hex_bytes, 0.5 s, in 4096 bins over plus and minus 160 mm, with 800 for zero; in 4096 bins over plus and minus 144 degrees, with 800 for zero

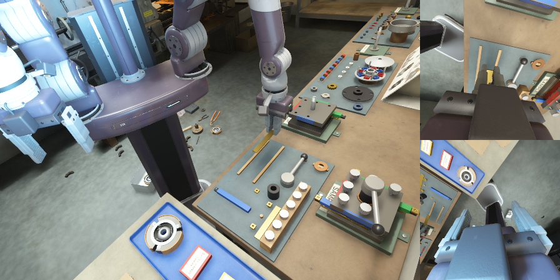R -350 284 339, 0 100 0, -99 0 -12, 94. L 120 509 578, -1 100 0, 76 1 -65, 15. Base. Camera 613, -11 67 74, 99 16 0

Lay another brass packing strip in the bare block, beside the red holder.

7FC7FC7FE800800800000C626DE7988017FC4DFFFF800800800
